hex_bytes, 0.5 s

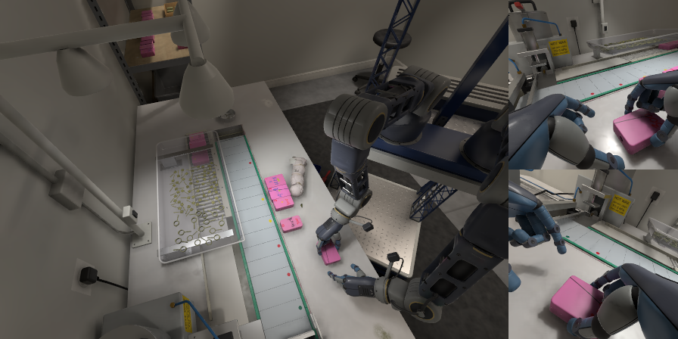R 214 816 274, 12 89 -44, -97 0 -26, 32, tips 12 9 105, 13 68 105, 5 37 53, -9 36 48. L 238 788 198, -18 75 64, 96 0 26, 44, tips 13 0 105, 13 -78 105, 5 -36 62, -8 -33 56. Camera 839, -4 79 61, 100 5 0

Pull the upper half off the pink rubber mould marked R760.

7FE8017FF800800801CBC8008008008008008008008008008008008008338029137E97E37EF723800800800800800800800800800800800800
